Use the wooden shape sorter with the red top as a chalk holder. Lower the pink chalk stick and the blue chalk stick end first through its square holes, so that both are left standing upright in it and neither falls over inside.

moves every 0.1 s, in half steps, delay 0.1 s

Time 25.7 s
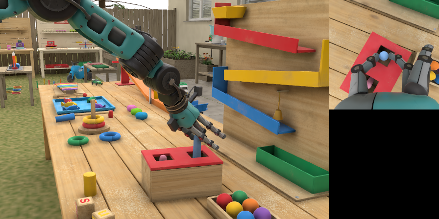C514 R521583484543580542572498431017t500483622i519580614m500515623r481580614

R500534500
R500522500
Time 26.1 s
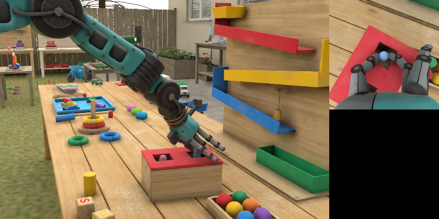C514 R521589484543580542572498431017t500483622i519579614m500515623r481579614

hold
hold
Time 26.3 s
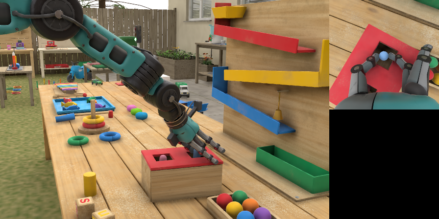C514 R521590484543580542572498431017t500483621i519579614m500515623r481579614

hold
R500500500t500501500i500502498m500499500r500502498
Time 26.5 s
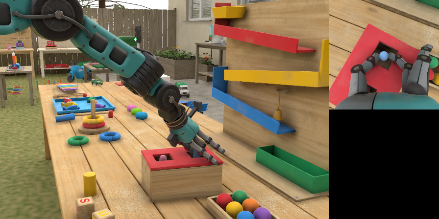C514 R521590484543580542572498431017t500483621i519579614m500515623r481579614

R500502500t500499500i500501500m500499500r500501500
Rm500501500
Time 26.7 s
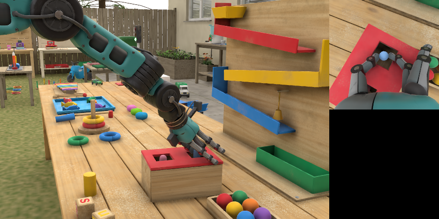C514 R521590484543580542572498431018t500483622i519578615m500515623r481578615

Rt500499500i500501499r500501499
R500500500t500499500m500501500
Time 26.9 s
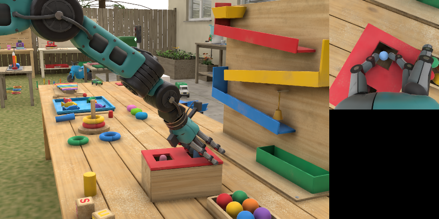C514 R521590484543580542572498431019t500482622i519579615m500515623r481579615

Rt500497500i500501499m500504500r500501499
Ri500504497m500505500r500504497
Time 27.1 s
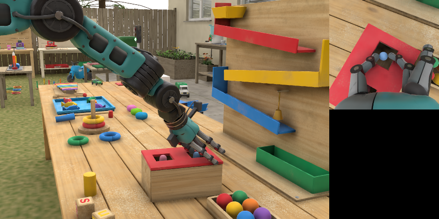C514 R521590484543580542572498431020t500481622i519579614m500516623r481579614

Rt500497500i500506496m500504500r500506496
Ri500505496r500505496
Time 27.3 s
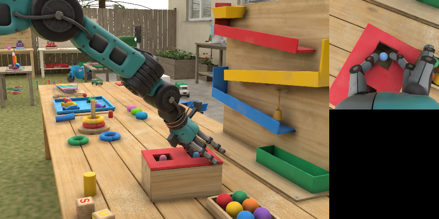C514 R521590484543580542572498431025t500479622i519583612m500519623r481583612

R500496500i500503497r500503497
R498478499t500496500m500504500
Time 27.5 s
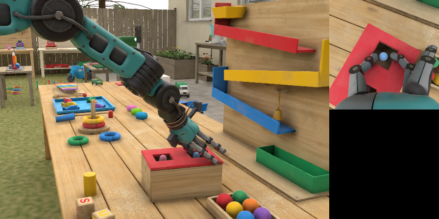C514 R521590484543580542572498431027t500479622i519584610m500520623r481584610

R496454498t500492500i500502498m500508500r500502498
R489424490t500489500i500503497m500510500r500503497
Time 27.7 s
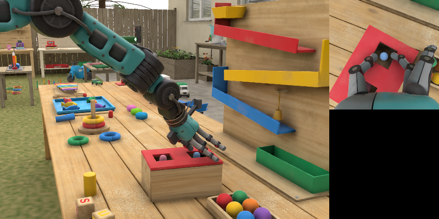C514 R521585484543580542572498431032t500476622i519583611m500523623r481583611

R481404479t500488500m500512500
R467400463t500487500m500512500
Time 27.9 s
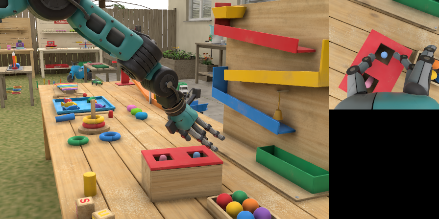C514 R519575482543580542572498430045t500470622i519583611m500529624r481583611

R456410450t500487500m500512500
R450432445
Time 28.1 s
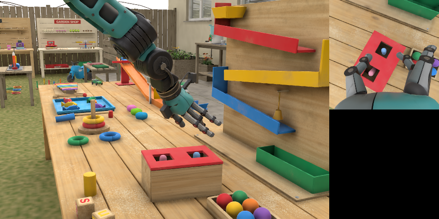C514 R514565477543580542572498430059t500463622i519583611m500537624r481583611

R450452448
R464472461
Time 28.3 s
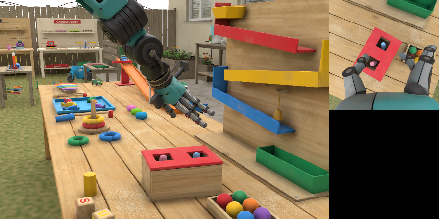C514 R508560471543580542572498430067t500458622i519583611m500541624r481583611

R477486475
R489496490
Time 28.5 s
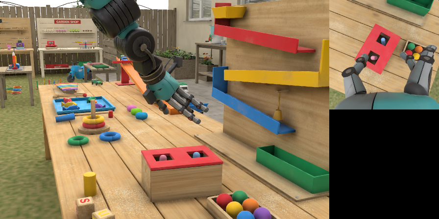C514 R506558468543580542572498430069t500457622i519583611m500541624r481583611

hold
hold
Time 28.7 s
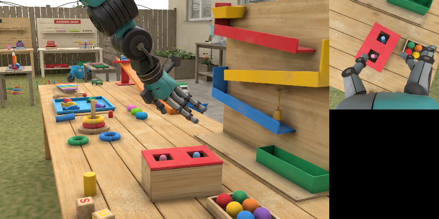C514 R505558468543580542572498430069t500457622i519583611m500541624r481583611

hold
hold
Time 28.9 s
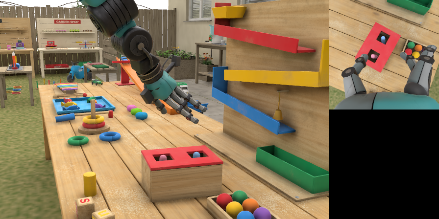C514 R505558468543580542572498430069t500457622i519583611m500541624r481583611

hold
hold
